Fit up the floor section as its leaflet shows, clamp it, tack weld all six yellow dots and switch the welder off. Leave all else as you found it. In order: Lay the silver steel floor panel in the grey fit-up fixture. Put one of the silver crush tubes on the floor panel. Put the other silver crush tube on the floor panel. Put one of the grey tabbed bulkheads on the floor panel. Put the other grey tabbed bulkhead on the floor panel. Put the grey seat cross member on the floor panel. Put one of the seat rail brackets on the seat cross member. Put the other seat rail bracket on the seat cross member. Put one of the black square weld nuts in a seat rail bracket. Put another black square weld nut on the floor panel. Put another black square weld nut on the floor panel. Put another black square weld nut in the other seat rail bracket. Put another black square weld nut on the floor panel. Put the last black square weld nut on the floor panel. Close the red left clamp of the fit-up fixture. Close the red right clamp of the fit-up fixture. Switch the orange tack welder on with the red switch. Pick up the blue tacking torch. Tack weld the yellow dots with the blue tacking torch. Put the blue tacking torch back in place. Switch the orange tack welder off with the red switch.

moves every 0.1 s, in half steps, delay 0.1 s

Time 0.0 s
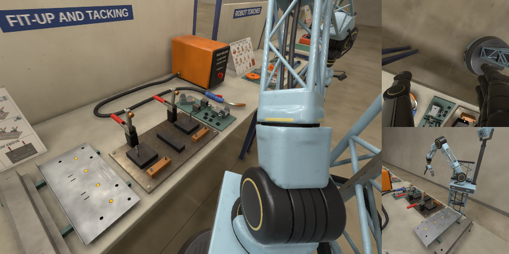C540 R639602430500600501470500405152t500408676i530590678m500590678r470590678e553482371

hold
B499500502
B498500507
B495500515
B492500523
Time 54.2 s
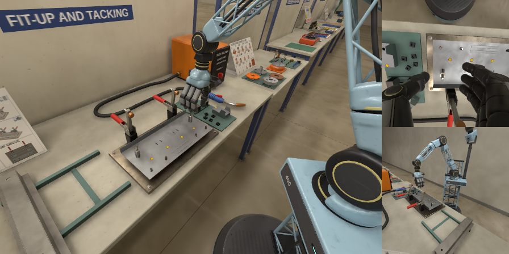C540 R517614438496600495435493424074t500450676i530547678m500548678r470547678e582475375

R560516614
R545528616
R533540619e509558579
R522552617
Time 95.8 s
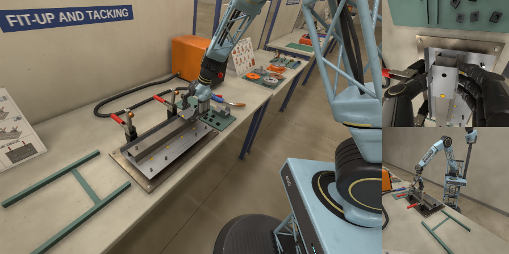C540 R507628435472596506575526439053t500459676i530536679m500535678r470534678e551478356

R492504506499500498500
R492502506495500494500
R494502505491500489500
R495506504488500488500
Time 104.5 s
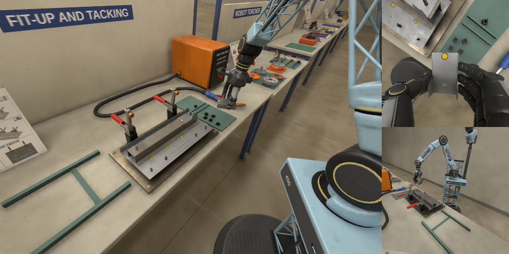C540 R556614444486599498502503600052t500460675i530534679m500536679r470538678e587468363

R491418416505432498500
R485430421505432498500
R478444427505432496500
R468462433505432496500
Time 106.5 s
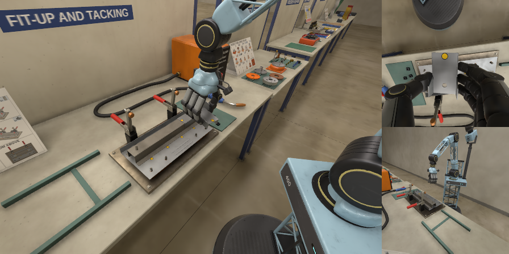C540 R513596388500600506430504429052t500460675i530534679m500536679r470538678e589458332

R448500453504434494500e485502507
R450498452504434494500e486502508
R450498452504434494500
R448500451505434496500
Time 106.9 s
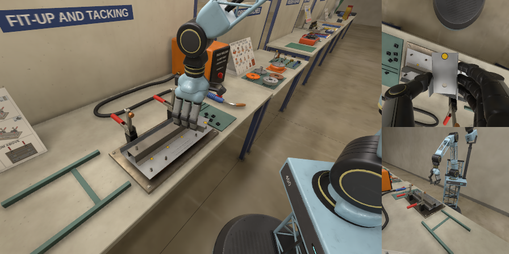C540 R503597378501600509470509405052t500460675i530534679m500536679r470538678e586459333

R448500451505432496500
R448500453504432494500
R448500453506434493500
R442508458506434493500
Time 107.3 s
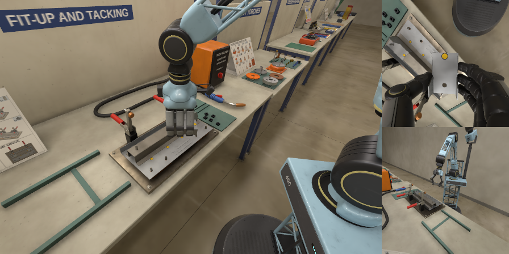C540 R492597369500599513518513402052t500460675i530534679m500536679r470538678e582460334

R431522467504434494500
R420542488504440494500
R412562509503450497500
R411576527503462497500
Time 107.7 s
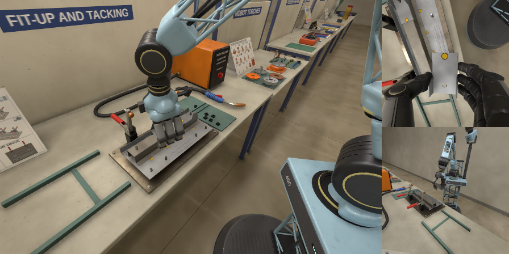C540 R477604365499599516557514419052t500460675i530534679m500536679r470538678e568466343

R414582538504472498500
R418580541504478498500
R426574540503482501500
R439562534503486501500
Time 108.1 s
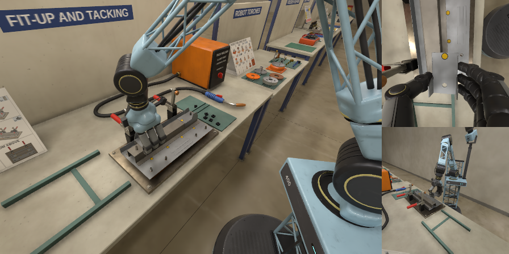C540 R460620373498599517571513431052t500460675i530534679m500536679r470538678e550479355

R457546526503490501500
R473526514503494501500
hold
R499500503501500502500
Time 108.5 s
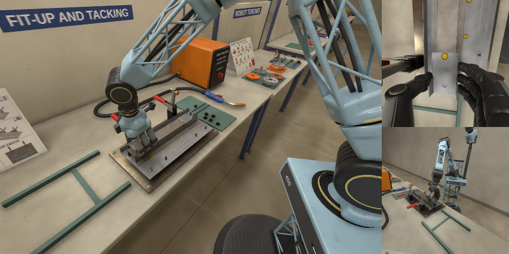C540 R453627376498598518574514435052t500460675i530534679m500536679r470538678e543485359

hold
hold
hold
R504498498504502505500
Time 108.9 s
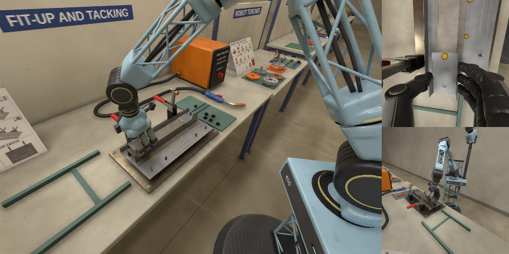C540 R454627377497598518574514435052t500460675i530534679m500536679r470538678e543484359

R505498498507502510500
R509498496510504513500
R509500496509504511500
R505504496506502508500
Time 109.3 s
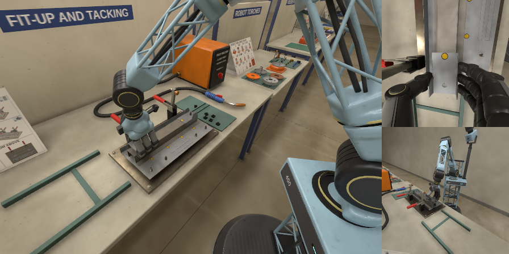C540 R455627376490597524571523434052t500460675i530534679m500536679r470538678e545481353

R502508499
R498508505
R493506508499500498500
R493504508495500494500
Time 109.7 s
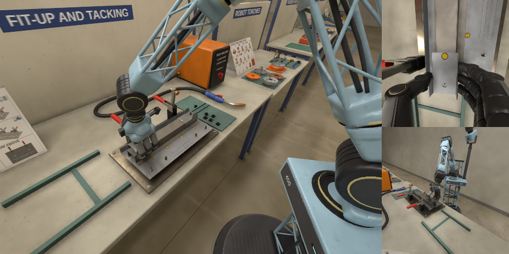C540 R454629377489596524571525434052t500460675i530534679m500536679r470538678e544481353

R494504505491500489500
R495504504487500486500
R497508503488500488500
R498512501492500493500
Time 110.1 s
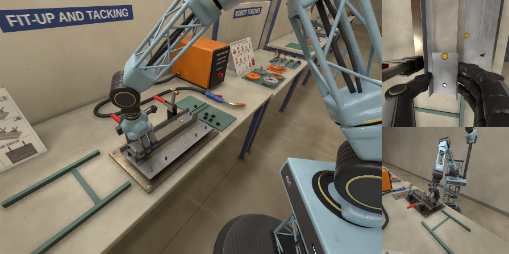C540 R454630377498598517573514433052t500460675i530534679m500536679r470538678e542486360

R500516500
R501516497
R500516500
R500512500
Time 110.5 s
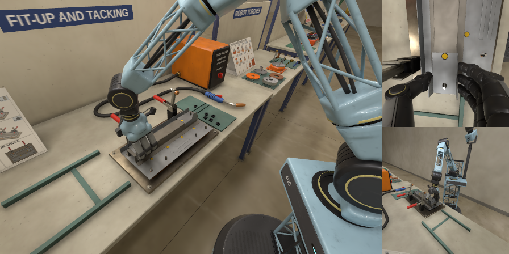C540 R454634377499599516573512432052t500460675i530534679m500536679r470538678e540488361

R500508500
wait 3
R500500500t500508499i500493499m500493499r500498500
Rt500499500i500499500m500499500r500499500
Ri500501500m500501500r500501500
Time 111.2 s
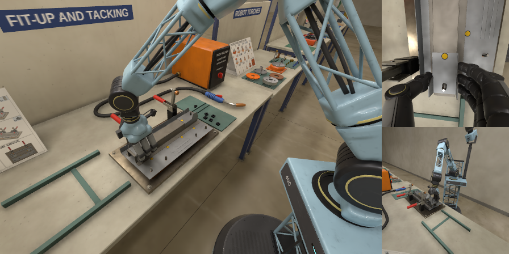C540 R454635377499599516573512432055t500459676i530535679m500537679r470539678e539489361

hold
Rt500500499i500501500m500501500r500502500
Rt500499500i500501500m500501500
Rt500495500i500505500m500505500r500505500
Rt500491500i500511499m500510499r500508500
Ri500511499
Rt500495500i500507499r500504500
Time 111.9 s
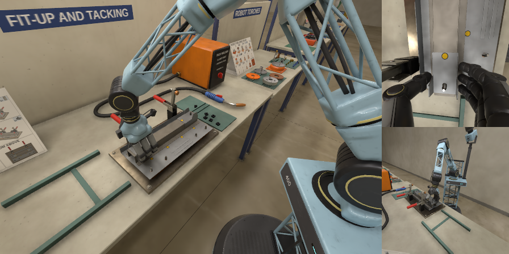C540 R454635377499599516573512432069t500453675i530544678m500545679r470546678e539489361

hold
hold
hold
R502496499
R502488499
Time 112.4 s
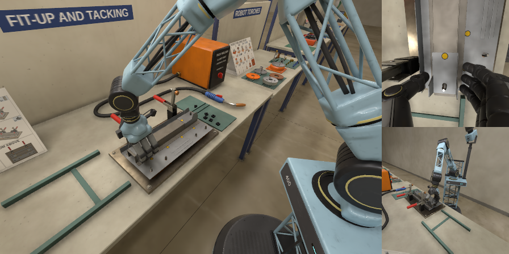C540 R454635377499599516573512432075t500450675i530548678m500548678r470548678e539488361

R502476499
R512460497
R532444492499502498500
R553448487
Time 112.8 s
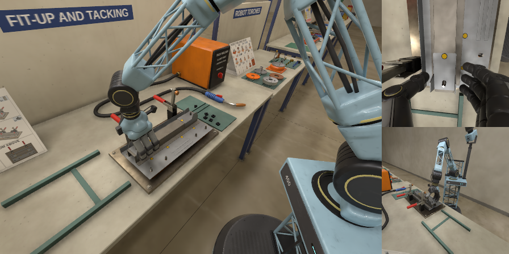C540 R456628376499599516572512432075t500450675i530548678m500548678r470548678e544484359

R568468485499504498500
R568490485497504499500
R552496488497504499500
R532498494
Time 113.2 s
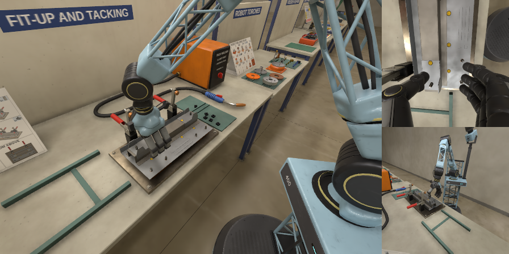C540 R469623374499599515571511430075t500450675i530548678m500548678r470548678e554477356

hold
hold
R499500498499500498500
hold
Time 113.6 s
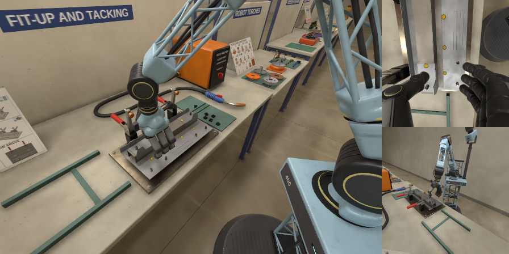C540 R471623373500599515571510430075t500450675i530548678m500548678r470548678e554476356

hold
hold
Rt500494503i500510501m500506502r500511501
Rt500480504i500532501m500520503r500532501
Rt500466502i500552494m500531502r500551494
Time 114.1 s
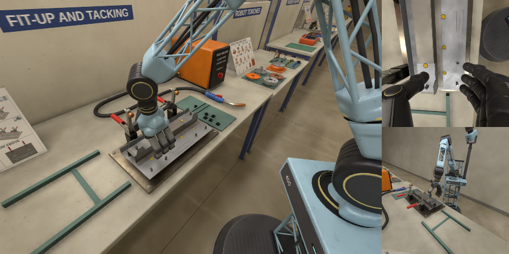C540 R471623373500599515571510430083t500446677i530554679m500552679r470554679e554476356

Rt500468499i500555484m500529499r500554484
Rt500477497i500539482m500523497r500539482
Rt500488497
Rt500493498i500511492m500506498r500511492
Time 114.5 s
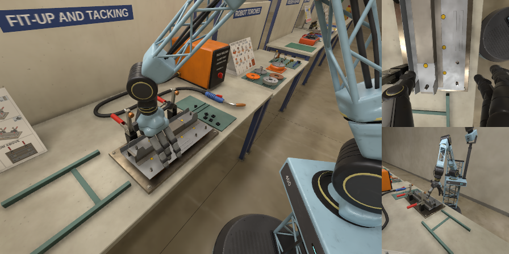C540 R471623373501599515571510430152t500412677i530615665m500588679r470614665e554476356

Rt500497499i500508494r500507495
R503500503t500500499m500498499r500506495
R511496515499502498500t500505500m500495500
R525490532499506498500t500508500m500492500
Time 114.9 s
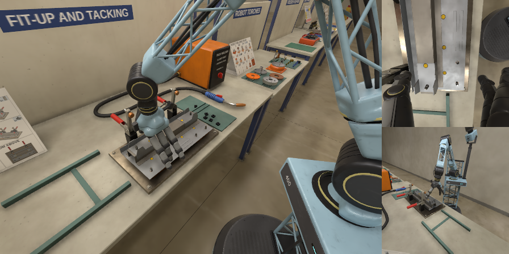C540 R471623373501599515571510430152t500409676i530625657m500589678r470623658e555476356

R544482559497510497500t500510500m500491500
R562478580494512496500t500510500m500490500e551490532
R575478598492514497500t500509500m500490500
R582482606492514497500t500507500m500490500
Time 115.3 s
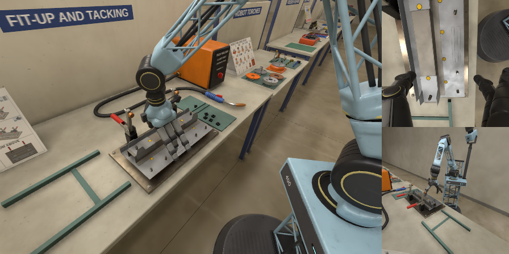C540 R481620386504599512566506425132t500421677i530625657m500576678r470624657e564474361

R586486608492516497500t500506499m500490500
R584492609492516497500t500506499m500489500
R585496611492516497500t500507499m500489500
R585500611492516497500t500508500m500489500
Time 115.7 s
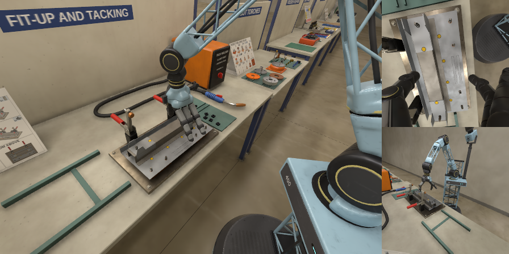C540 R498617408506600505558501418111t500428676i530625657m500563678r470624657e574474369

R584500609492516497500t500508500m500489500
R584502609493516499500t500508500m500489500
R586508608491516500500t500509500m500488495
R585518607492514501500t500509500m500488490
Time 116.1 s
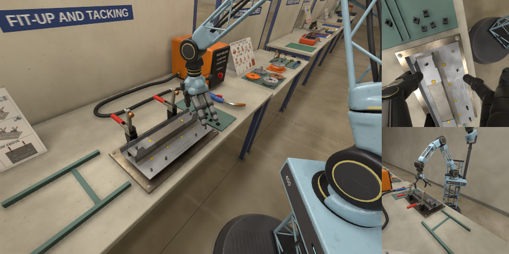C540 R515617430507600499548495412089t500437676i530625657m500550678r470624657e583477379

R578544601492514501500t500509500m500489486
R571566591494512501500t500509500m500491487
R564590579496512500500t500509498m500491492
R555602570496510502500t500510493m500491497
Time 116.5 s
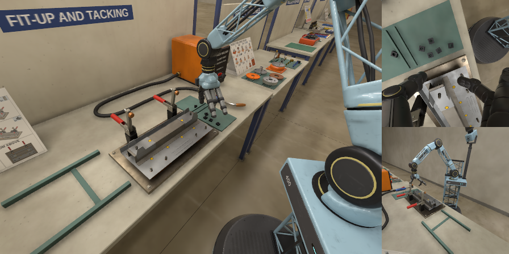C540 R530627450506599492540490409063t500447676i530625657m500534662r470624657e588487393

R548602559497508503500t500511488m500498499
R543592553499508503500t500511484m500497499
R531568541501506502500t500510488m500498500
R520546526500504500500t500509493
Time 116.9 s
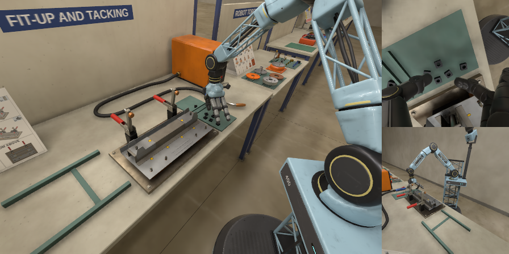C540 R540647462504599489534488407043t500462662i530625657m500529660r470624657e591500407

R510520513t500507498
R503508503t500496505m500497499r500499501
Rt500498503i500497503m500491496r500497503
Rt500503500i500500499m500500499r500501500
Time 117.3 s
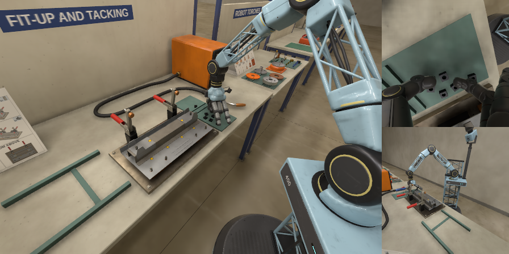C540 R542651465504599488533488406036t500466660i530625657m500525660r470624657e591502408

Ri500501499m500503501r500501499
R500498500i500502498
hold
Rt500501499
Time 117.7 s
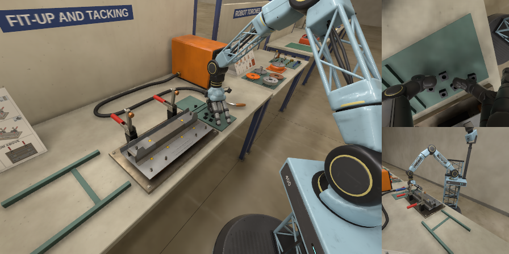C540 R542651465504599489533488406032t500470659i530625657m500526660r470624657e591502408

hold
R500504500t500504499m500497500
R503514501500498500500t500505500m500495500
R503518501
R503512501500498500500t500503500m500495500
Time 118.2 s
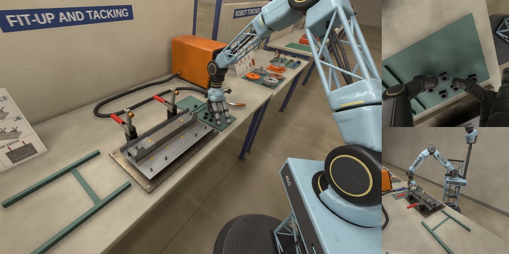C540 R542653465504599489534488407024t500475658i530625657m500522660r470624657e591503409

Rt500503500m500495500
Rt500503500m500495500
Rt500504500m500495500
Rt500504500m500499500
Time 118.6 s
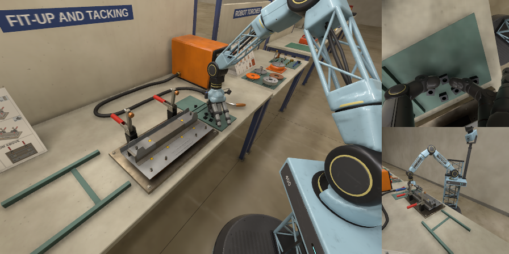C540 R542654465504599489534488407016t500478658i530625657m500517660r470624657e591503410

Rt500501499i500499501m500498499r500499501
Rt500502498i500495504m500495498r500496503
Rt500504497i500493506m500492496r500493506
R500498500t500499500i500502499m500501500r500502499
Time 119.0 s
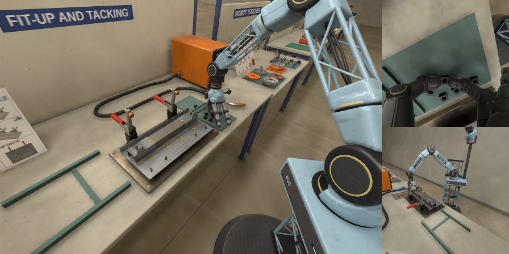C540 R542654465504599489534488407012t500479657i530620660m500515659r470621660e591503410

R500496500t500502499i500503498m500498499r500502499
R500490500t500503499i500497502m500495498r500496503
R500476500t500505498i500493506m500493497r500493506
R497460499i500492506r500492506
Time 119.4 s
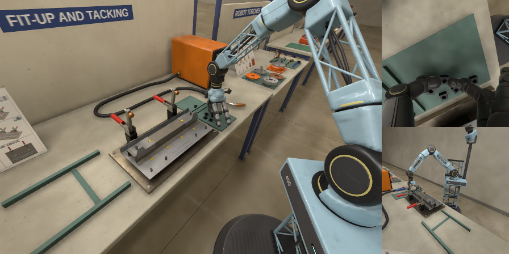C540 R542652465504599489534488407012t500480658i530619662m500515659r470619662e591502409

R491436495500506500500i500492506m500493497r500492506
R484418488500514500500i500492506r500492506
R474402481500522500500t500505498i500492505r500492505
R464394474502530499500i500492505r500492505
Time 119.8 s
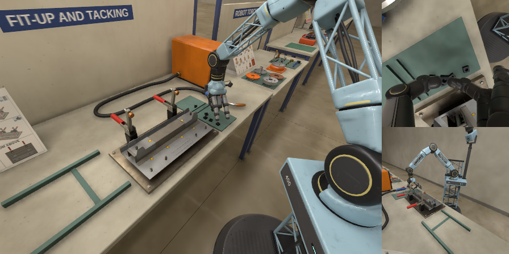C540 R539636463503599489526488404012t500480658i530609669m500515660r470609669e592494401

R455398468502538499500i500493504r500493504
R447410460502546499500i500493504r500493504
R438444453501554502500
R429476449501560502500i500496502r500495502
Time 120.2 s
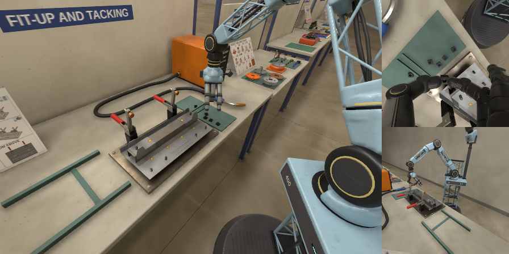C540 R529619455500600490495490401011t500480658i530601674m500515660r470601674e588483389

R425500446498564501500
R424506447498564501500i500497501r500497501
R431522448498560501500i500497501r500497501
R437536452498554501500
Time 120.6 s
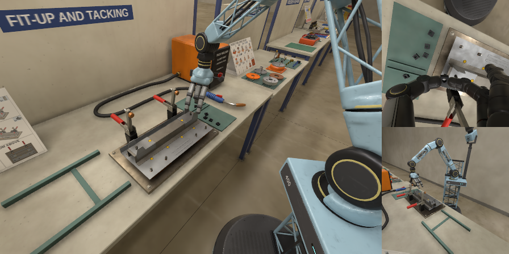C540 R514620444495599491453489412011t500480658i530597675m500515660r470597675e579481383

R452538462498542501500i500497501r500498501
R468528477498528501500
R486514489
R496506495499504503500
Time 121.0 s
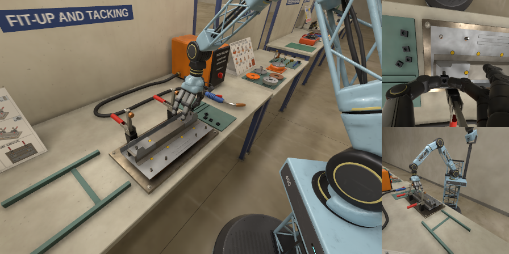C540 R506626439493599491435488425011t500480658i530594676m500515660r470595676e573483382

hold
hold
hold
hold
R503500501503498497500
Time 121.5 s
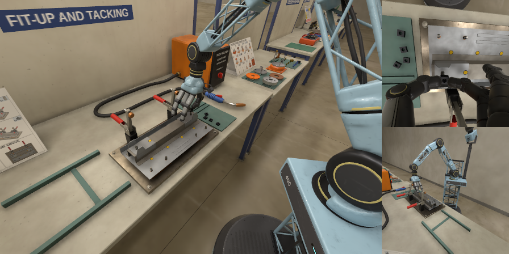C540 R506626438492599491435487425011t500480658i530594676m500515660r470595676e573483382

R503502501506498495500
R501504497508498494500
R501504497508498494500
R502508499506498495500
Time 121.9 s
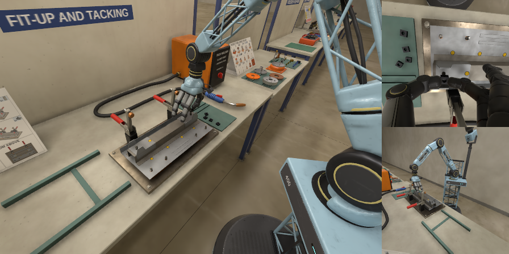C540 R507627438495600495435492424011t500480658i530594676m500515660r470595676e571482380

R500514500
R500518500
R500518500
R502518499
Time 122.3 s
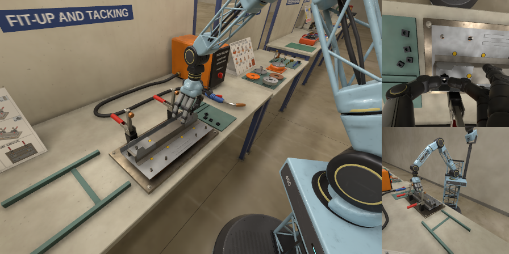C540 R507630439497600497436495423011t500480658i530594676m500515660r470595676e569483381

R502516499
R500510500
hold
hold
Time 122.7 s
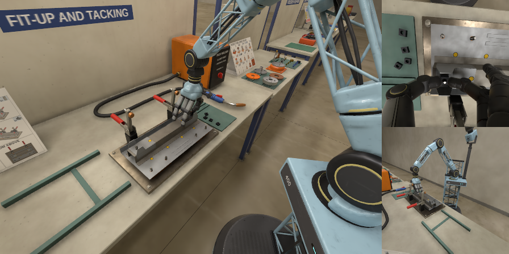C540 R507632439496600497436495423011t500480658i530594676m500515660r470595676e568484382

hold
Rt500503498m500496498
Rt500499500m500499500
Rm500501500
hold
Rt500498500m500502500
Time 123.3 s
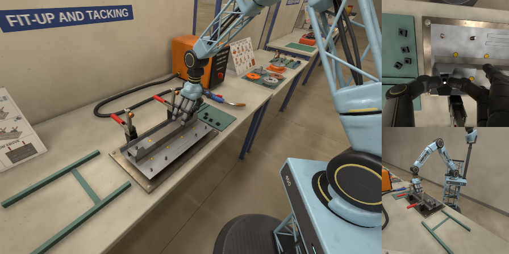C540 R507632439496600497436495423012t500479658i530594676m500515660r470595676e568484382

Rt500498500m500502500
Rt500495500i500502499m500506500r500502499
Rt500492500i500515492m500509500r500515492
Ri500517491m500509500r500520489
Rt500496500i500516490r500520488
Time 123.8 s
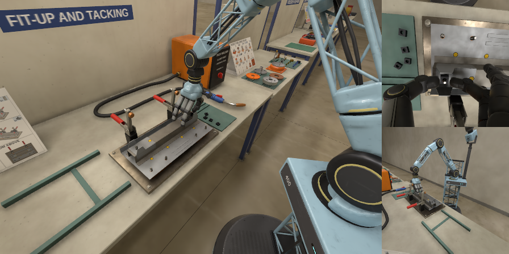C540 R507632439496600497436495423026t500474658i530603672m500523660r470603672e568484381

Ri500515490r500515489
Ri500512491r500510492
Ri500509493
Rr500505496
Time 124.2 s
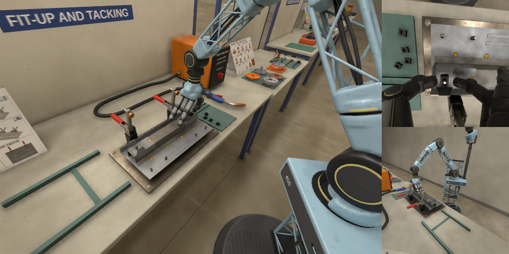C540 R507632439496600497436495423032t500471658i530621661m500527660r470621660e568484381

Ri500505496
R500498500
R500488500i500502498
R500472500r500502498
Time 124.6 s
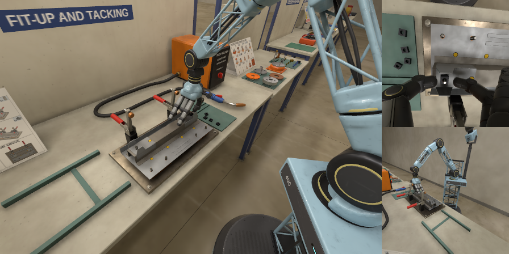C540 R507632439497600497436495423033t500471658i530624657m500527660r470623658e569484381

R505454498500502500500
R515444493500504500500
R539450494498516501500
R568470500499534503500
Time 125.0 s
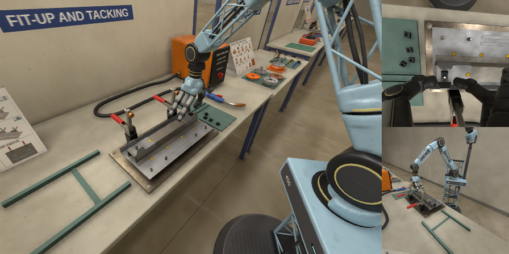C540 R509623438496600497434495425033t500471658i530624657m500527660r470623659e573478376

R584488522499552503500
R578498548499566503500
R566500569497572503500
R558502577498572505500
